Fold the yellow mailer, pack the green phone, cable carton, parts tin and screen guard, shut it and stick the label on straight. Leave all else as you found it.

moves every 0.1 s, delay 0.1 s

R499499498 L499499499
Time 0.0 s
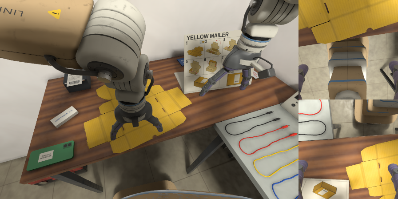C550 R563583323500600500402500480126t500426646i500574647e604500289 L492600292500600500598500520126t500575646i500426647e443513279

R498501501503493500500 L487497503500492498500
R496506505507481500500 L469495510501480496500
R493509508510473501500 L455493515502470495500e449495499
R493510507511471501500 L450493515502468495500e447494494
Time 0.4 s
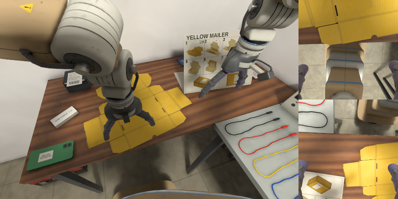C550 R562585324499600504405501469126t500426646i500574647e604501289 L487600294502600500595498533126t500575646i500426647e435513280

R496509505511471502500e517514499 L449493512501468494500e445499491
R498509504511472503500e522520498 L451495509501468494500e445505489
R499509504511472503500e524523497 L450496507502468494500e446506485
R499508503512472503500e525526496 L450496506502468494500
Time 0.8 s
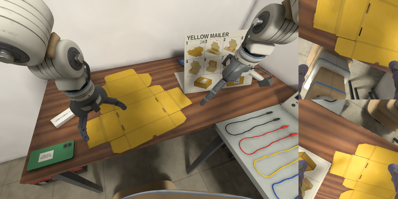C550 R561590328490598519429507430126t500426646i500574647e612506289 L464597300511599507565488575126t500575646i500426647e412512276

R498508503513472503500 L450496504502468494500
R496509503514472502500 L451496502503468493500
R495507502513475501500 L453497499503469493500
R494505501511480500500 L454497498504469492500
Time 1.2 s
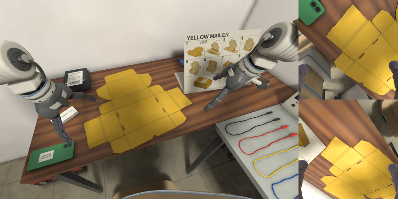C550 R559594330477593530461520410126t500426646i500574647e622516286 L444596302515597517523480595126t500575646i500426647e391516266

R495502500507488500500 L455497498504469492500
L457497497504469492500
R499498499501499500500 L457497496504468492500
L457497495505468492500
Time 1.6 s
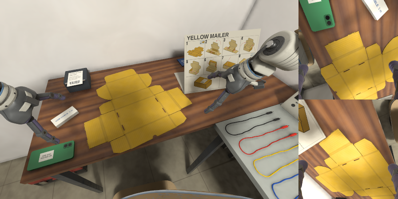C550 R558595331473590534475527407126t500426646i500574647e625520285 L429596302517595527483475595126t500575646i500426647e375521251

L463498495505473494500
R500499499 L471498496504479495500
L481498497503486497500
L492499498501494499500
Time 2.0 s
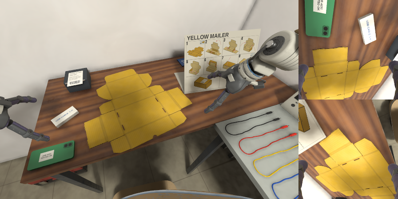C550 R558595331473590534475527407126t500426646i500574647e625520285 L412595301513591541443473578126t500575646i500426647e366527237

L499499499
hold
hold
hold
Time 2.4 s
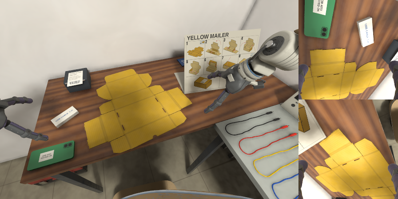C550 R558595331473590534475527407126t500426646i500574647e625520285 L411595301512590541441473576126t500575646i500426647e365528235

hold
R501497498 L500497498
hold
R500498498
hold
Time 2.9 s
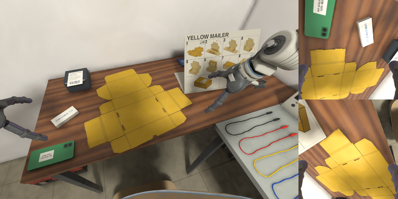C550 R558595331473590534475527407126t500426646i500574647e625520285 L411595301512590541441473576126t500575646i500426647e365528235

hold
B499499501
B494493506
B485483514
B476473522
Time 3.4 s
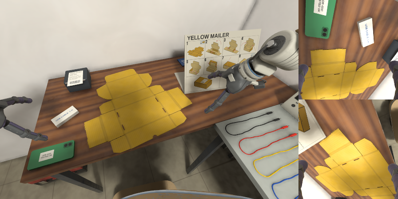C550 R558595330473590534475527407126t500426646i500574647e626520284 L411595300512590541441473576126t500575646i500426647e366528234

B471467527
B469464529
L501499500 B472468526
B478476521
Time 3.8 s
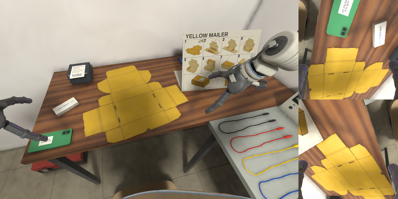C550 R558595330472590534475528407126t500426646i500574647e625520285 L411594300512590542441472576126t500575646i500426647e365528235

B488487511
hold
hold
hold
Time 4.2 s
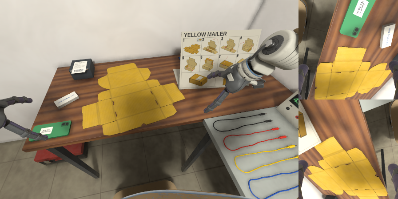C550 R557595331473590534475527407126t500426646i500574647e624520286 L410595301512590541441473576126t500575646i500426647e364528235

hold
hold
Lt500491504i500505502
Lt500459511i500523508
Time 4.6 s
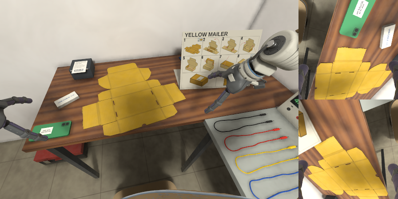C550 R558595330473590534475527407126t500426646i500574647e625520285 L411595301512590541441473576126t500575646i500426647e365528235

Lt500427506i500547510
Lt500407487i500559506
L500499499t500422474i500542503
hold
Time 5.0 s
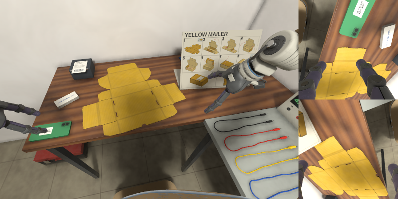C550 R558595330473590534475527407126t500426646i500574647e625520285 L411595301512590541441473576025t500506654i500464657e365528235

R500499499
Lt500484487i500516499
R500499500t500502500i500498500 Lt500487489
R491505513498506505500t500512500i500488500 L501506511502494497500t500486487i500516499
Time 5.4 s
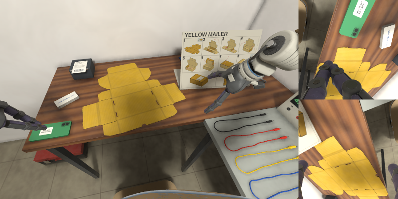C550 R558595331473590534475527407126t500426646i500574647e625520285 L411595301512590541441473576000t500476643i500466658e365528235

R479514531495515512500 L503515527504486493500t500484486i500517499
R470521544493521517500t500510500i500489500 L503523539505480491500t500484485i500514499
R467523546493522518500t500507499i500490499 L503525541505478491500i500516499
R465524543493523518500t500506500i500489500 L504525539506477491500t500485485i500514500
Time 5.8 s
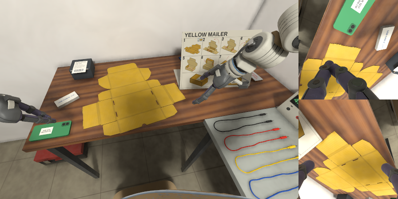C550 R552599339468589533460519410109t500437646i500563647e619523293 L412599309512588545430475567000t500477642i500467658e367531241

R464523540494523517500t500506500i500489500e470520528 L506524538507477491500t500486486i500515500
R462523539494523517500t500506500i500488500e467523527 L507525538508477491500t500487486i500514500
R461522539495522516500t500507500i500489500e465527525 L508526537508477491500t500489488i500514500
R461523541496523516500t500508500i500489500e462531523 L509527537508476491500t500486485i500512500
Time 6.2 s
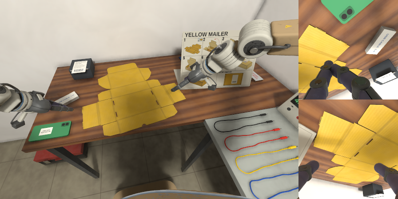C550 R535610359457583536429494430087t500445646i500549647e607531303 L413611327505583556408482536000t500478642i500467658e372538252

R462524542497524515500t500508500i500495500 L510527536509477491500t500487486i500511500
R466526543499525514500t500508500i500496500 L510527533509477492500t500486485
R471528542500525512500t500508500 L507528529509477492500t500484483i500509500e527528524
R478528537501524510500t500498500i500496500 L505526523508479493500t500487487i500510500e525525520
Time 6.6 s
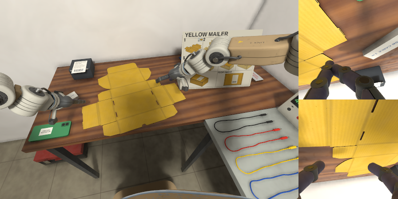C550 R520621377454576546413474457068t500455646i500540647e591544311 L417623342495576565400492503000t500480641i500468658e380548263

R486525529502521507500t500509499i500481497 L502521516507483495500t500486486i500509500
R494516517503514504500t500502500i500497500 L501512508505489498500t500488489i500508500
Rt500504500i500503500 L501504502t500488488
R501499499501502500500 Lt500489489
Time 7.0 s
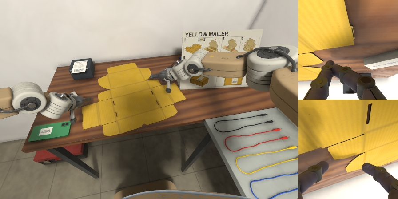C550 R513631390461571558408465482050t500462646i500528646e577556312 L417632350485571568402499479000t500480640i500468658e388556268

R501498499i500506500 L501498499
Lt500488489
Lt500489490
R501503499 L500502500t500488490
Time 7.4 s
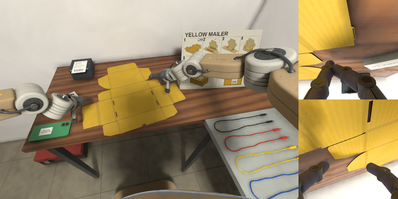C550 R513631390462571559408465483059t500461646i500537646e576556313 L417632350484571569403499478000t500480640i500468658e389557269

R501508500 L500507500t500489491
R501510500 L501511500t500488490i500507499
R500510498 L501511499t500489491i500507499
R500507497 L501507498t500488491i500508499
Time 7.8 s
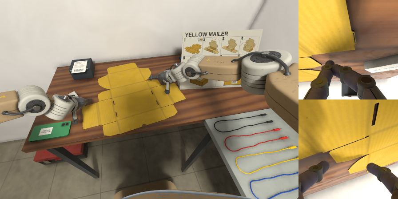C550 R513634391462571559408465483060t500461646i500538646e575558312 L417635351484571569403499478000t500481640i500468658e389558269

Lt500488491i500509498
Lt500487490i500507498
R500503498 Lt500489492i500508498
Rt500498500 L499501499t500490492i500514497
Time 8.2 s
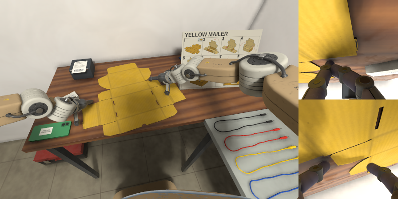C550 R513635391463571560408466483059t500463646i500538646e574559313 L418637351484570569402500478000t500478639i500468657e390560269

Lt500491492i500520497
R500502497 Lt500493493
R498501494t500497501 L500500495t500493493i500516498
R495499489 L501500491t500491492i500514499
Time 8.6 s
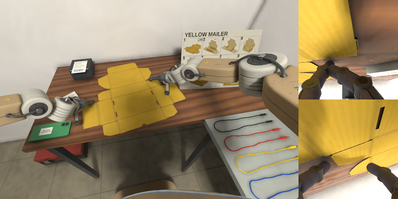C550 R513635391463571560408466483058t500463645i500538646e574559313 L418637351484570569402500478000t500476638i500469656e390560269

R493498483499503501500t500497501 L496500495499503500500t500493493i500511500
R493499479499507501500t500497501e501498500 L488500503499507500500i500509500
R497499474500508501500e505497500 L488500502500508501500t500491491i500511500
R502500468500507501500 L494500493500507501500t500491492i500514499
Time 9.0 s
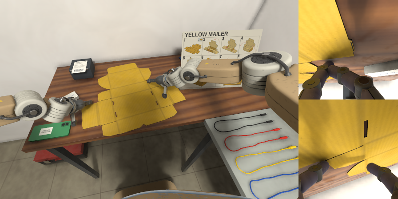C550 R511635385466571562407465488061t500460646i500538646e575558313 L415637351489571570401500483000t500476637i500467657e387559267

R507500465499505501500t500499500 L501500482500505501500t500493494i500518498
R509500464499503500500 L504500476499504501500t500492493i500519498
R508500465499503500500t500500499 L505500474499503500500t500493494i500522497
R507500466 L505500474499503500500t500491492i500514499e491496492
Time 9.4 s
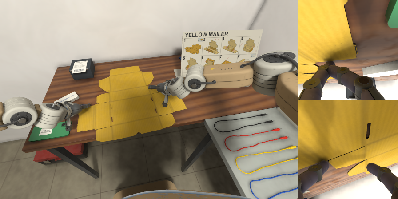C550 R514635372470570564406466494061t500461646i500538646e583558312 L416637344493571571400500490000t500476638i500469657e382558263

R507500466499502501500 L505500473i500509500
R507500467e510499498 L506500472500502501500t500491491
R507500467500501500500 L506500471t500489489i500509501
R507500467500501500500 L506500471t500492492i500510500
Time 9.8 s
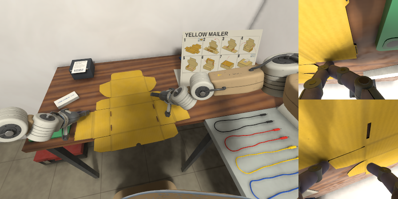C550 R516635359471571565406465497060t500461646i500538646e588558311 L418637334495570571400500493000t500476637i500467657e378557259

R505499474t500500501 L504500477499501500500i500510500
R503499485 L504500486t500491492i500512499
R501500494499501500500 L502500494t500492493i500515498
hold
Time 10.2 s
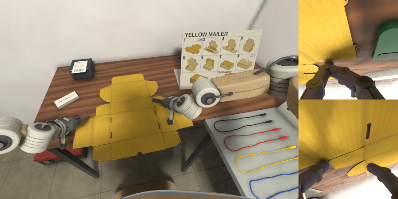C550 R518635351472570565406465497060t500461646i500538646e591559310 L420637327496571571400500493000t500476638i500467657e375558255

Lt500491492i500511499
Lt500489491i500511499
R501499498500500501500 Lt500492494
R506497502498500505500 L508490494497500498500t500492493i500510499
R514492509496499511500 L518477488494499494500t500492494i500511498
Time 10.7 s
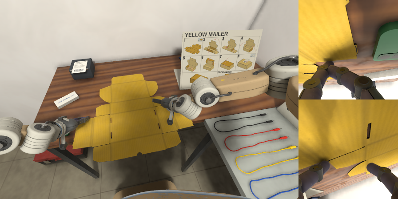C550 R518635350473571565406465498059t500462646i500538646e590559310 L420637326496571571400500493000t500475637i500467657e375558255

R520488514494499515500 L531476482493498491500t500494495e509484516
R521487515494498516500 L541487475492498491500t500494495
R518488516495498516500 L548497471492498491500t500493494i500511499
R515489518495498517500 L550501469492497491500t500495495
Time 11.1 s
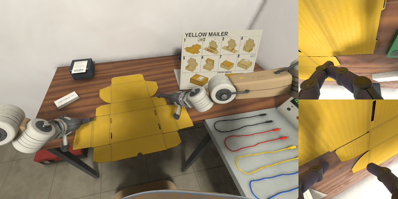C550 R524632355460570559413450500060t500461647i500538646e604557305 L431631320503577564401511491000t500474637i500467656e378553260

R511491519495498516500 L549501470492497492500i500511500
R508493520494498516500 L549500469492498492500e543498534
R503494520494499516500 L549500470492498491500e545497529
R500495521494499516500 L549500469492498491500e549492527
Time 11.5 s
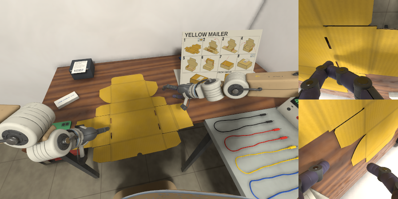C550 R528629363443563553427432503060t500461647i500538646e611557301 L451632307511582556403522487000t500474637i500467656e393554273

R497497520495498515500 L547502470493498492500i500513499e551493523
R495498518495498515500 L545505471493498492500t500492493i500511499e547496517
R491500515495499515500 L532512477495498494500t500493494e531507509
R488500513495499515500 L515519485t500493493
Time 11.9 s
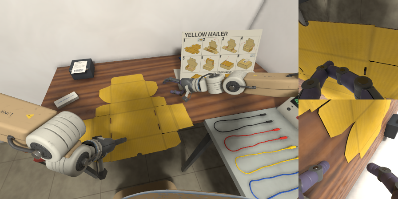C550 R527628371429554546443418508060t500461647i500538646e608561301 L471633296520585548407532481000t500475637i500467656e413552283

R485500510495499515500 L503520492t500492493
R484501508494499515500 L499518496t500494495
R489501505496499511500 L499510498t500494495i500511499
R495500501 L500504498t500493495
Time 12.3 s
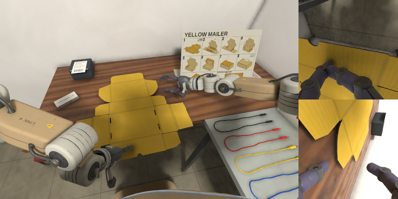C550 R521628376418541541462409515060t500461647i500538646e601569303 L475641292521586547408534479000t500474636i500466656e416559282

R489498500 Lt500493494
R476498500500499500500 Lt500495495
R467499501 Lt500495495
R465499501500499500500
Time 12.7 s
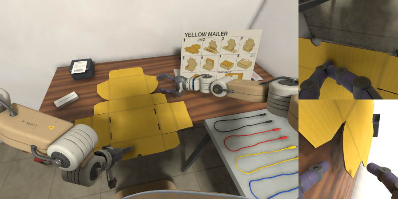C550 R516629377416538539466407516060t500461647i500538646e595572304 L475643292521586547408534480000t500474636i500466656e415561282

R465498501501499500500 L499499499
R466498501501499500500
R475498500 L499494499
R489498499500500499500 L499488499
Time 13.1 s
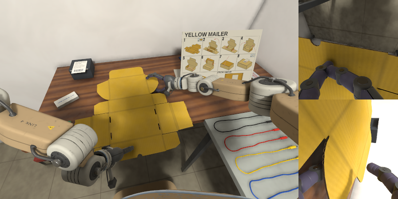C550 R501629378415537537466407515060t500461647i500538646e584574306 L475643292521586547408534480000t500474636i500466656e415561282

R498498499 L499480505
L499474515
Rt500501499 L496478529i500511500
L495487542t500495495e475488495
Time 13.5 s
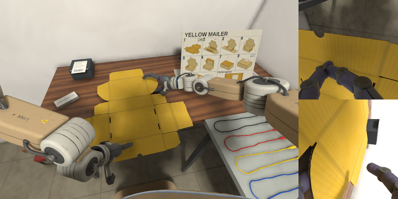C550 R499629379415538537465407515060t500461647i500538646e582574307 L475636295521586547408534480000t500474636i500467656e415554283

L494494548e478494494
L495497548e486499495
L495504537e491505496
L496512522t500492494e496509497
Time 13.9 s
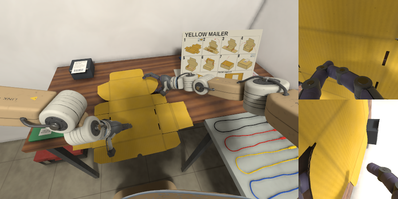C550 R499629379415538537465407515059t500462646i500538646e583574306 L473633314521586546408533479000t500475637i500467656e408551281

L497516509t500493494i500513499
L497516501i500511499
L497515497
L497515495t500494495i500515498
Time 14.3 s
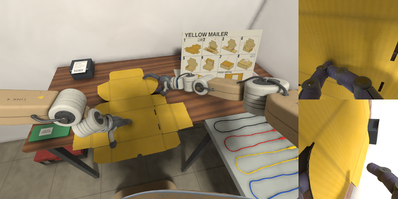C550 R499629378415538537465407515060t500461646i500538646e582574306 L471639320521586547408534480000t500474637i500466656e406555280

L498514495i500518498
Rt500501501 Li500522498
Li500525497
Li500530496
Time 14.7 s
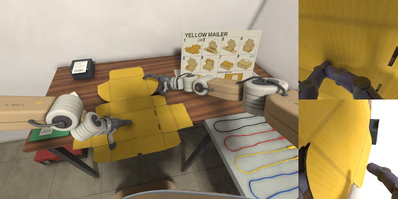C550 R499629379415538537465407515061t500460646i500538646e582574307 L471640321524584549409537480000t500472635i500463656e404558279

Rt500502500 Li500536494
R498489491501496500500t500503500 Lt500496497i500537494
R496478479503492499500e517482505 Li500539493
R496471471505489498500t500503500 Lt500496497i500539492
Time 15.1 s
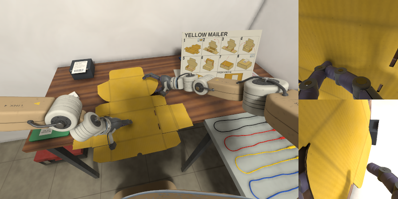C550 R499628378415537536465407514061t500460646i500538646e583573307 L471640321525584549410538480000t500473636i500465656e403558279

R498469467505488498500t500503500 Li500538492
R500471466505488498500 Li500536493
R502473463507487498500 Li500535493
R504478461508488498500 Li500534494
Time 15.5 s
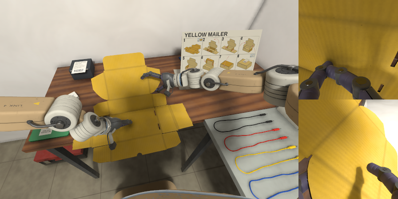C550 R498617366411537525461408501060t500461646i500538646e594564308 L471640321525584549410539480000t500473637i500466656e403558278

R505483461508488498500
R506491463506490498500t500503499 Lt500496495
R506497465505491499500
R505502469502494499500t500502499 Lt500496496i500538492
